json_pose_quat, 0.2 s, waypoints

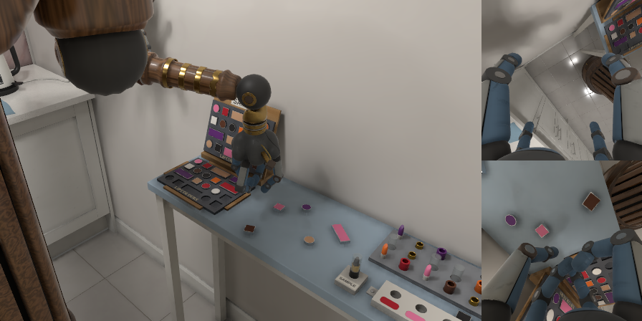R 501 -299 66, 10 0 -99, 0 100 0, 25, tips 0 -22 178, 34 0 132, 0 22 179, 17 0 149. L 643 257 328, 0 0 -100, 0 -100 0, 195, tips 0 110 179, 110 0 179, 0 -110 179, -110 0 179. Base. Camera -353 -693 709, 76 39 -52, 46 -89 0
{"right": {"position": [0.501, -0.299, 0.066], "rotation": [0.052, 0.000, 0.999, 0.000], "gripper": 0.025, "thumb": [0.000, -0.022, 0.178], "index": [0.034, 0.000, 0.132], "middle": [0.000, 0.022, 0.179], "ring": [0.017, 0.000, 0.149]}, "left": {"position": [0.643, 0.257, 0.328], "rotation": [0.001, 1.000, 0.000, -0.001], "gripper": 0.195, "thumb": [0.000, 0.110, 0.179], "index": [0.110, 0.000, 0.179], "middle": [0.000, -0.110, 0.179], "ring": [-0.110, 0.000, 0.179]}, "base": [0.000, 0.000, 0.000]}

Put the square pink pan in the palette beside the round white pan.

{"right": {"position": [0.505, -0.339, 0.064], "rotation": [0.021, 0.043, 0.999, -0.001], "gripper": 0.024, "index": [0.035, 0.000, 0.132]}, "left": {"position": [0.643, 0.257, 0.329], "rotation": [0.000, 1.000, 0.000, -0.001]}}
